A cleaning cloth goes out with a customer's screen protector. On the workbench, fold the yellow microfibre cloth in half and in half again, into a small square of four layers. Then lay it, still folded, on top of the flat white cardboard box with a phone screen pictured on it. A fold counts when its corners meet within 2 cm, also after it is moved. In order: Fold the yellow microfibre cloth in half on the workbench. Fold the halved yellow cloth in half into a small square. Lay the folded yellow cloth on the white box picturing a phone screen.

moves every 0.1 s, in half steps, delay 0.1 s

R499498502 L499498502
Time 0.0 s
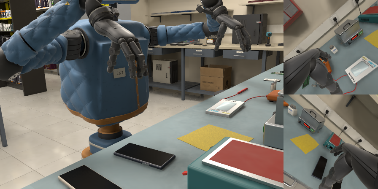C515 R488527423500600500576500434096t517487622i529606624m506607625r482607621e403520433 L587524516500600500424500565096t517513622i529394623m506393625r482393621e588507602

L499496502
Re499496502 L498490503e498508492
L498480503e497508489
R498498503e492486505 L498474503e495500490
Re490482508 L498472503e494494491
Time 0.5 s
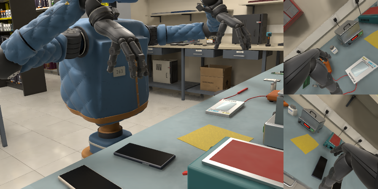C515 R488527423500600500576500435096t517487622i529606624m506607625r482607621e401518434 L587522516500600500424500565096t517513622i529394623m506393625r482393621e588507600

Re488478509 L498466503e492488490
R499500502e488474509 L498462503e491482492
Re488472509 L499462502e491478492
Re489472510 L499460502e491476492
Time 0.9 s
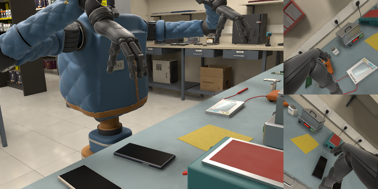C515 R488527423500600500576500435096t517487622i529606623m506607625r482607621e398512436 L586514516500600500424500565096t517513622i529394623m506393625r482393621e586503599

Re489472510 L499460502e491476492
Re490472508 L499460502e491476492
Re493474507 L501464503e491480492
R499496502e493476507 L501466503e491482492
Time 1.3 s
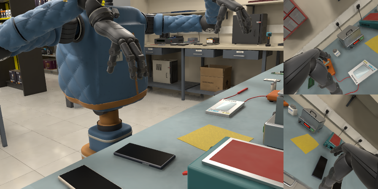C515 R488528423500600500576500435096t517487622i529606623m506607625r482607621e395505438 L586505516500600500424500565096t517513622i529394623m506393625r482393621e584498597

Re496480507 L499470502e491486492
R498496503 L499476502e494492491
Re499490502 L499484502e495498490
L502490501e496502488
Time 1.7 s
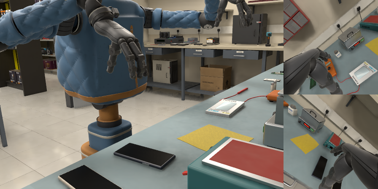C515 R488527423500600500576500435096t517487622i529606623m506607625r482607621e394502439 L587500516500600500424500565096t517513622i529394623m506393625r482393621e582496596

Le496506491
hold
hold
hold
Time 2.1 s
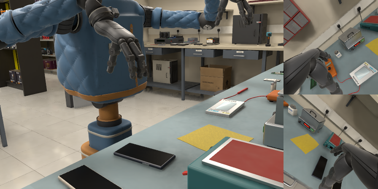C515 R488527423500600500576500435096t517487622i529606623m506607625r482607621e393501439 L587499516500600500424500565096t517513622i529394623m506393625r482393621e582496595

Rt510509502m500489500r501493501
Rt508517502i500498500m500483501r501489502
Rt506531504i500498501m500484501r501489501
Rt500536501i500496501m500490500r501491500
Rt500530500i499494501r501494499
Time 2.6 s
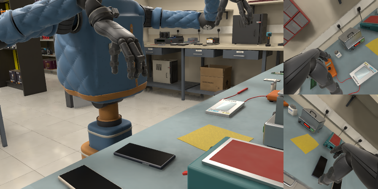C515 R488527423500600500576500435072t525509626i529604624m506591626r483596623e393501439 L587499516500600500424500565096t517513622i529394623m506393625r482393621e582496595

Rt501522498i500496501m500498499r501494499
Ri500496500r500495499
Ri500495500
hold
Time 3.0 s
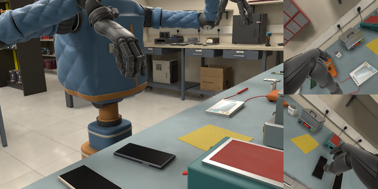C515 R488527423500600500576500435040t525536624i528598625m506587625r484588621e393501439 L587499516500600500424500565096t517513622i529394623m506393625r482393621e582496595

Ri499494500
Ri499494500
Ri499494500
hold
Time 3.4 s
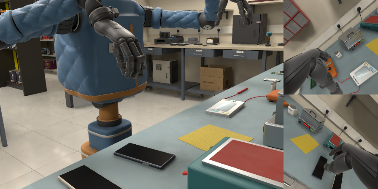C515 R488527423500600500576500435035t525537624i527589625m506587625r484588621e393501439 L587499516500600500424500565096t517513622i529394623m506393625r482393621e582496595

hold
R500494504
R499494506
hold
hold
